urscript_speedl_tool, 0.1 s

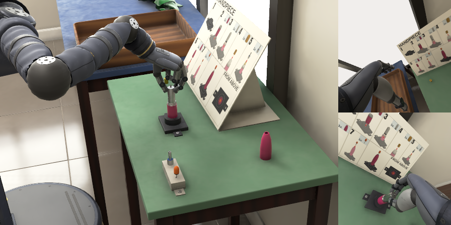R -34 697 1323, 4 100 0, 99 -3 10, 13, tips 15 31 124, 24 59 126, 6 59 126, -10 43 56, -22 42 50. L -123 488 1672, 0 100 0, -92 0 -39, 96, tips 15 12 123, 21 -106 124, 4 -106 125, -13 -107 122, -28 -104 102. Base. Camera 822, -3 51 86, 100 6 0

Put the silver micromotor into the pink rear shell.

speedl(in_tool([0.000, 0.000, 0.024, 0.00, 0.00, 0.00]), a=5) # right
rq_move(255) # right
set_thumb([0.000, 0.000, 0.000]) # right
set_index([0.000, 0.000, 0.000]) # right
set_middle([0.000, 0.000, 0.000]) # right
set_ring([0.000, 0.000, 0.000]) # right
set_little([0.000, 0.000, 0.000]) # right
speedl(in_tool([0.000, 0.000, 0.000, 0.00, 0.00, 0.00]), a=5) # left
rq_move(0) # left
set_thumb([0.000, 0.000, 0.000]) # left
set_index([0.000, 0.000, 0.000]) # left
set_middle([0.000, 0.000, 0.000]) # left
set_ring([0.000, 0.000, 0.000]) # left
set_little([0.000, 0.000, 0.000]) # left
set_base([0.000, 0.000, 0.00])
